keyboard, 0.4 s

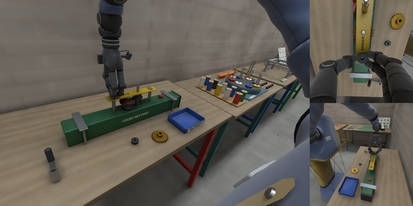R -144 292 551, 0 100 0, 60 0 -80, 20, tips 0 -22 176, 15 21 178, -15 20 177. Camera 472, 6 51 86, 99 -11 0

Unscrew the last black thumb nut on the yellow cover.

> f1 s2 q43 x15 thumb 0 -1 1 middle 0 1 0
